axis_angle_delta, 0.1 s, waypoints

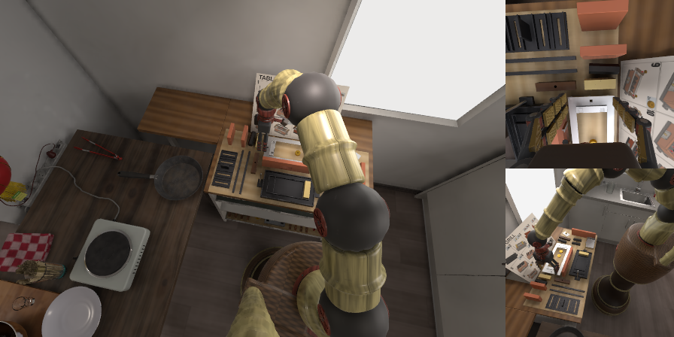R 591 372 99, -1 0 -100, 99 17 -1, 95. Base. Camera 36 220 1046, 38 14 -91, 36 -93 0

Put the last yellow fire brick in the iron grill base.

position: 1.9 3.3 -2.6; rotation: 0.67 -0.61 0.43 1.1
base: 0.0 0.1 0.0
